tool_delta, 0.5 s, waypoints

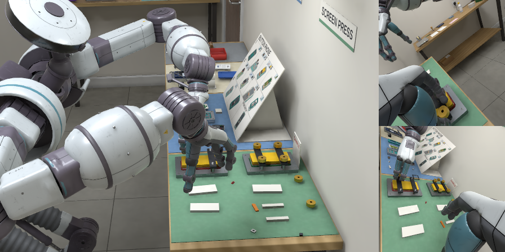R 32 674 1069, -1 100 0, 67 0 74, 119, tips 21 -14 152, 33 130 154, 9 130 154. L -16 777 1407, -2 100 -4, 11 4 99, 31, tips 21 -32 153, 34 -83 155, 9 -84 154. Camera 838, -1 45 89, 100 2 0

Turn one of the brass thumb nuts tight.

R499500500t500500500i500500500m500500500 L500500501501496431499t499500500i500501500m500500500
